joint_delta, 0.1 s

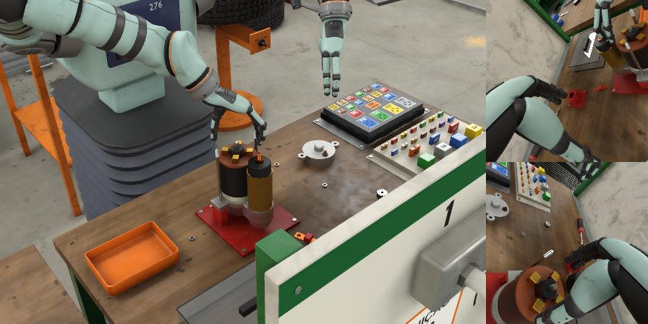R joints 124 49 -113 121 76 -37 81, 420 -2 197, 0 1 -100, 70 71 0, 74, tips 13 -4 105, 18 83 105, 3 83 105. L joints 123 88 -114 124 111 -44 28, 443 213 251, 0 0 -100, -77 64 0, 81, tips 13 10 103, 18 -89 104, 3 -90 105. Torso joints 279. Base. Camera 1133 -520 795, -64 48 -60, 62 79 -3

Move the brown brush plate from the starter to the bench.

R493497501500490498508501t499500500i500501500 Lt500500500i500500500m500500500 B500500500
